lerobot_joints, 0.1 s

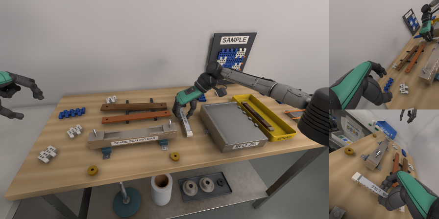R joints 89 40 -90 59 124 -71 -76, 596 -203 880, 0 1 -100, 6 100 1, 17, tips 15 29 124, 23 61 125, 7 61 125, -10 40 61, -20 38 54. L joints 132 85 -119 116 94 -36 1, 533 271 1048, 30 -18 -94, -81 47 -35, 50, tips 15 -14 124, 24 -79 125, 6 -80 126, -10 -40 66, -21 -39 59. Torso joints 238. Base. Head -12 31. Camera 147 -18 1300, 76 -17 -63, -20 -98 3
{"right_j1.pos": 89.1, "right_j2.pos": 39.9, "right_j3.pos": -89.6, "right_j4.pos": 58.6, "right_j5.pos": 123.6, "right_j6.pos": -70.5, "right_j7.pos": -76.3, "right_grip.pos": 17, "right_thumb_x.pos": 15.2, "right_thumb_y.pos": 29.2, "right_thumb_z.pos": 124.1, "right_index_x.pos": 23.4, "right_index_y.pos": 60.8, "right_index_z.pos": 125.1, "right_middle_x.pos": 6.6, "right_middle_y.pos": 60.8, "right_middle_z.pos": 125.4, "right_ring_x.pos": -9.8, "right_ring_y.pos": 39.7, "right_ring_z.pos": 60.8, "right_little_x.pos": -20.4, "right_little_y.pos": 38.2, "right_little_z.pos": 54.4, "left_j1.pos": 131.5, "left_j2.pos": 84.6, "left_j3.pos": -118.8, "left_j4.pos": 116.0, "left_j5.pos": 94.0, "left_j6.pos": -35.7, "left_j7.pos": 1.1, "left_grip.pos": 52, "left_thumb_x.pos": 14.7, "left_thumb_y.pos": -14.4, "left_thumb_z.pos": 124.2, "left_index_x.pos": 23.7, "left_index_y.pos": -79.1, "left_index_z.pos": 125.5, "left_middle_x.pos": 6.4, "left_middle_y.pos": -79.8, "left_middle_z.pos": 125.5, "left_ring_x.pos": -9.6, "left_ring_y.pos": -40.2, "left_ring_z.pos": 65.6, "left_little_x.pos": -21.1, "left_little_y.pos": -39.2, "left_little_z.pos": 59.4, "t1.pos": 237.5, "forward.pos": 0.0, "left.pos": 0.0, "turn_left.pos": 0.0, "pan.pos": -11.6, "tilt.pos": 31.4}

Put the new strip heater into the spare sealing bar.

{"right_j1.pos": 91.5, "right_j2.pos": 40.4, "right_j3.pos": -91.5, "right_j4.pos": 59.4, "right_j5.pos": 125.2, "right_j6.pos": -70.8, "right_j7.pos": -75.7, "right_grip.pos": 2, "right_thumb_x.pos": 17.3, "right_thumb_y.pos": 50.6, "right_thumb_z.pos": 116.5, "right_index_x.pos": 22.2, "right_index_y.pos": 50.8, "right_index_z.pos": 121.7, "right_middle_x.pos": 5.8, "right_middle_y.pos": 50.0, "right_middle_z.pos": 120.8, "right_ring_x.pos": -10.0, "right_ring_y.pos": 40.0, "right_ring_z.pos": 61.3, "right_little_x.pos": -20.1, "right_little_y.pos": 38.9, "right_little_z.pos": 54.1, "left_j1.pos": 131.5, "left_j2.pos": 84.7, "left_j3.pos": -118.8, "left_j4.pos": 116.0, "left_j5.pos": 94.0, "left_j6.pos": -35.7, "left_j7.pos": 1.1, "left_grip.pos": 52, "left_thumb_x.pos": 14.8, "left_thumb_y.pos": -14.5, "left_thumb_z.pos": 124.2, "left_index_x.pos": 23.7, "left_index_y.pos": -79.3, "left_index_z.pos": 125.5, "left_middle_x.pos": 6.3, "left_middle_y.pos": -79.8, "left_middle_z.pos": 125.5, "left_ring_x.pos": -9.7, "left_ring_y.pos": -40.3, "left_ring_z.pos": 65.2, "left_little_x.pos": -20.9, "left_little_y.pos": -39.3, "left_little_z.pos": 59.4, "t1.pos": 237.4, "forward.pos": -0.1, "left.pos": 0.0, "turn_left.pos": 0.0, "pan.pos": -11.5, "tilt.pos": 31.5}
